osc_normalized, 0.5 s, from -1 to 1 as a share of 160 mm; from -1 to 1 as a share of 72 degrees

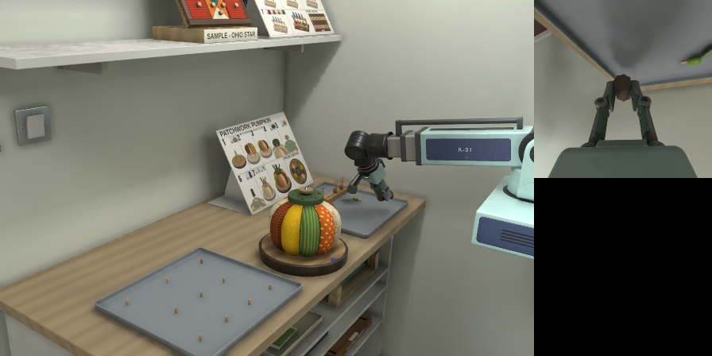R 505 -102 73, -21 -55 -81, 94 -34 -2, 24. Base. Camera -81 1462 661, 53 -79 -32, -82 -56 2

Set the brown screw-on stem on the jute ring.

[0.106, 0.751, 0.334, 0.419, 0.007, 0.077, 1.00, 0.000, 0.000, 0.000]
